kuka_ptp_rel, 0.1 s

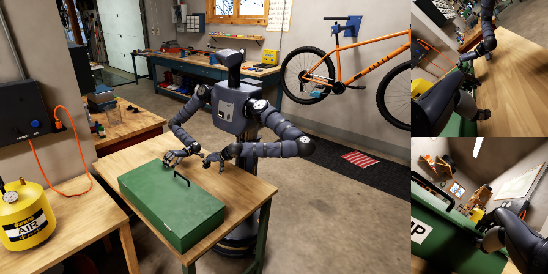R joints 34 35 -85 116 -54 -81 96, 506 -82 107, 80 1 -60, 60 0 80, 19, tips 15 30 124, 21 64 126, 4 64 126, -12 64 122, -27 66 110. L joints 57 73 -72 128 -77 45 139, 371 163 153, 2 -17 -99, -15 97 -17, 62, tips 15 -8 125, 21 -85 126, 4 -85 125, -13 -86 122, -28 -88 110. Torso joints 716. Base. Camera 1134 964 926, -59 -67 -46, -74 67 -2

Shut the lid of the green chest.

R: PTP_REL {A1 -0.11, A2 -0.01, A3 -0.14, A4 -0.26, A5 -0.41, A6 0.03, A7 0.15}
R: GRIP(17.6)
L: GRIP(62.5)
